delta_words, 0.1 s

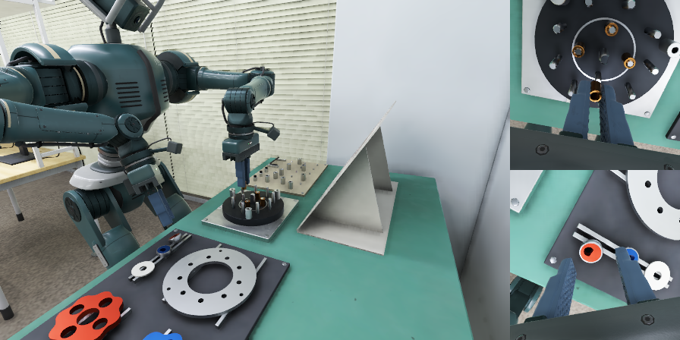R -204 303 526, 38 90 -21, 23 -31 -92, 42. L -40 281 669, 0 100 1, -46 1 -89, 12. Base. Camera 363, -1 35 94, 100 3 0

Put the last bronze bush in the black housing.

R right 0 L left 2 down 9 near 3 tipaway 0 close 12 B500500500
